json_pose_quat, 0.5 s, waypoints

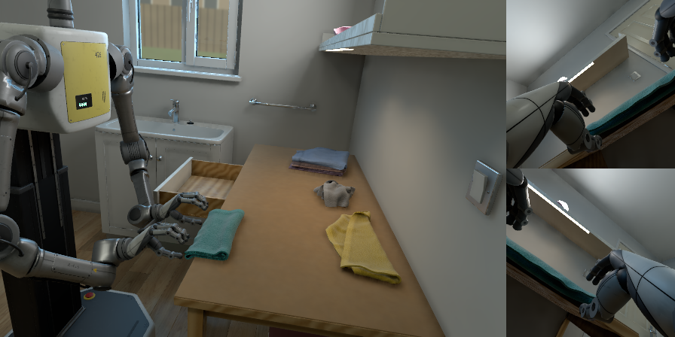R 452 -127 804, 97 0 -25, 25 1 97, 47, tips 13 19 134, 25 83 135, 6 83 135, -11 83 131. L 451 80 804, 97 1 -26, -26 0 -97, 48, tips 13 -19 134, 25 -83 136, 6 -83 136, -11 -84 131. Base. Camera 735 -962 1363, -10 94 -33, 99 14 8
{"right": {"position": [0.452, -0.127, 0.804], "rotation": [0.434, 0.559, 0.561, 0.430], "gripper": 0.047, "thumb": [0.013, 0.019, 0.134], "index": [0.025, 0.083, 0.135], "middle": [0.006, 0.083, 0.135], "ring": [-0.011, 0.083, 0.131]}, "left": {"position": [0.451, 0.080, 0.804], "rotation": [0.432, -0.564, 0.559, -0.427], "gripper": 0.048, "thumb": [0.013, -0.019, 0.134], "index": [0.025, -0.083, 0.136], "middle": [0.006, -0.083, 0.136], "ring": [-0.011, -0.084, 0.131]}, "base": [0.000, 0.000, 0.000]}

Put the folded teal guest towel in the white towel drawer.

{"right": {"position": [0.484, -0.127, 0.806], "rotation": [0.430, 0.561, 0.562, 0.428]}, "left": {"position": [0.483, 0.080, 0.807], "rotation": [0.431, -0.561, 0.560, -0.432], "middle": [0.006, -0.083, 0.135]}}
